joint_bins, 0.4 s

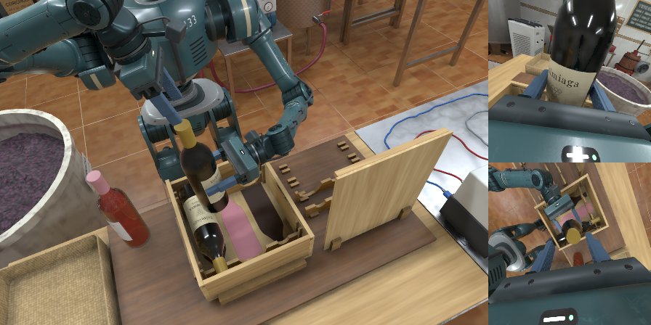R joints 126 27 -92 83 -55 92 -14, 455 -63 488, 8 27 -96, 96 -27 1, 60. L joints 32 21 -36 100 102 -52 -55, 457 -50 259, 7 -99 -9, -100 -7 3, 74. Torso joints 462. Base. Camera 950 -92 876, -61 18 -77, 39 92 -9

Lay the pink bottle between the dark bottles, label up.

133 169 116 160 122 135 135 177 143 152 109 165 53 142 237 148 128 128 128 128
